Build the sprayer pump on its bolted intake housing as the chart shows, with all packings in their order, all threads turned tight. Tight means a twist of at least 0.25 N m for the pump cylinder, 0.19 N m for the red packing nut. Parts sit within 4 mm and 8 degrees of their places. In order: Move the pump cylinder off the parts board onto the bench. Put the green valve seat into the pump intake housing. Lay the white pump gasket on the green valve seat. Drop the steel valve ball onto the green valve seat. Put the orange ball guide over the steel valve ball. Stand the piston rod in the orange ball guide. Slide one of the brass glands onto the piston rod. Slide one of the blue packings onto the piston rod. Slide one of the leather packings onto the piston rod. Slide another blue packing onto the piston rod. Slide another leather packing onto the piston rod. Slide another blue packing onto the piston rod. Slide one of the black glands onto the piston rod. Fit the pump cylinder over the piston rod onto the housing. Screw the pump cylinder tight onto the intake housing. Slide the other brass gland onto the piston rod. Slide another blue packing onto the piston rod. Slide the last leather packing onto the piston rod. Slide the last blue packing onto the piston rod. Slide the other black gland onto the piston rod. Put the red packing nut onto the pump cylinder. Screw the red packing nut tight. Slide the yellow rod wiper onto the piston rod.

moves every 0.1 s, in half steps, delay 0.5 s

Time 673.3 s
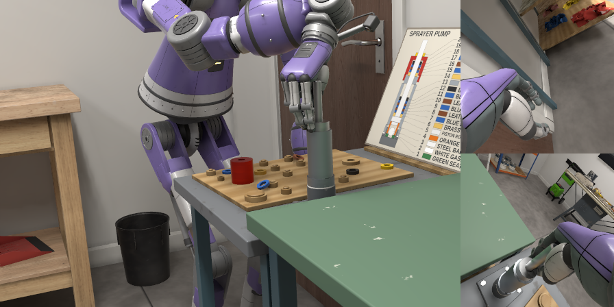C513 R529546509499600499436499423000t506548619i525562627m509556625r490543556e480510563 L566670677500600500439500579034t515478624i521428625m504429626r488428622e551551717

R539498499503486497500t505479504i499509499m500512499r500498508
R535498502501480496500t508473505i500507498m500516500r500499507
R530498503501458498500t511469506i500511498m500515501r500499505
R517510502502432500500t515470506i499507498m499509500r500499503
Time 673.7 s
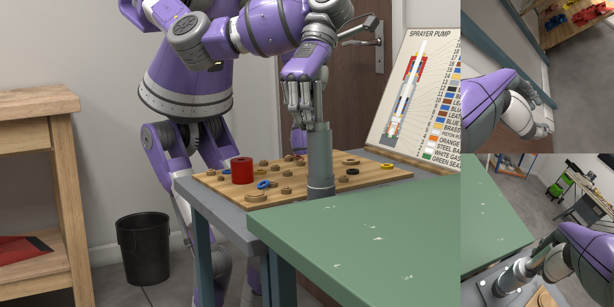C513 R529546509499600499435498424000t507549620i526562627m508556626r490543556e481510564 L566670677500600500439500579034t515478624i521428625m504429626r488428622e551551717

R505514503502412501500t515475503i499504499
R499502502502406500500t507495501i499500501r500500501e405510480
R499498502502404500500t501505500i500498501m500498500
R500500500502406500500t498509500m500497500
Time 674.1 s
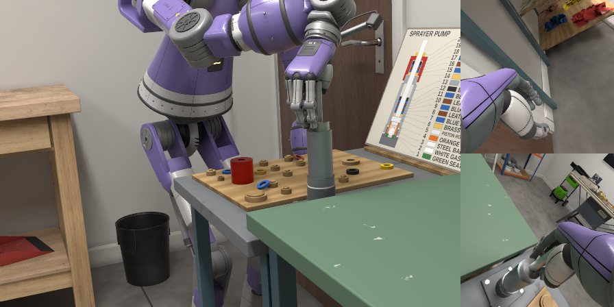C513 R533544508501600499443499418017t501538619i524570626m507570625r490541564e480509563 L566670678500600500439500579034t515478624i521428625m504429626r488428622e551551717

R500500500500430498500
R498500500500466498500
R500500500
hold
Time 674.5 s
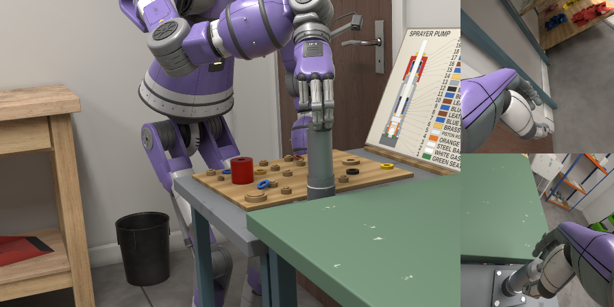C513 R534545509500600500502500400047t518513624i523574625m506576625r490540566e462512560 L566671677500600500439500579034t515478624i521428625m504429626r488428622e551551717

hold
hold
hold
R500500500500498500500
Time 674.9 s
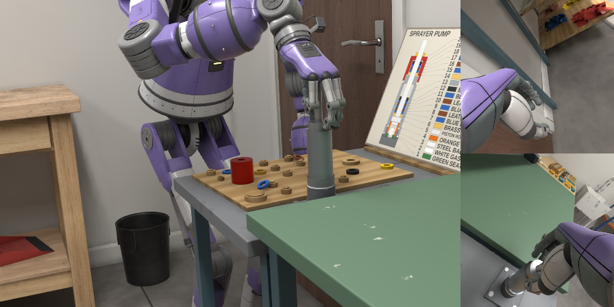C513 R534545509500600500540500408038t515520624i524573625m506573625r490540566e455512559 L566671677500600500439500579034t515478624i521428625m504429626r488428622e551551717

hold
hold
R493500498500502500500t500502500i500496500m500497500
R486502495500504502500t500504500i500495500m500495500
R489502497500506502500i500495500
